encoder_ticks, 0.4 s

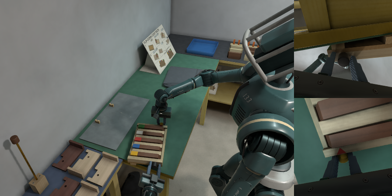R joints 60 24 -73 77 -117 88 -52, 511 -124 45, -1 0 -100, 98 18 -1, 24. L joints 14 23 -12 60 -61 82 53, 457 160 38, 18 -98 0, 93 17 33, 35. Torso joints 423. Base. Camera 219 814 989, 30 -74 -60, -94 -35 -3
2726,2323,1222,2920,717,3044,1461,24,2208,2312,1912,2736,1358,2977,2647,35,423,0,0,2048

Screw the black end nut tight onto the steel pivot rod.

2725,2324,1224,2921,719,3043,1462,0,2216,2349,1847,2744,1418,2941,3231,35,423,0,0,2048
